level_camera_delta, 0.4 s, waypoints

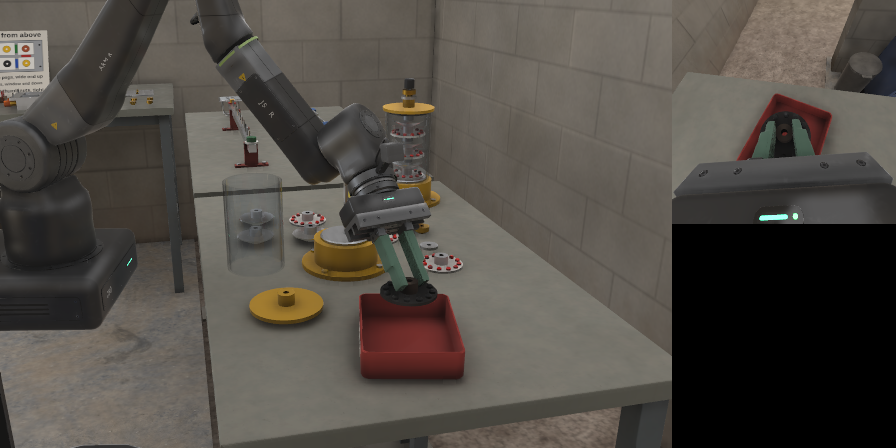R 96 372 825, 32 71 -63, -89 -1 -46, 23. Base. Camera 475, 0 34 94, 100 0 0

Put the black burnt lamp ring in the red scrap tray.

R501515499500500500489 B500500500
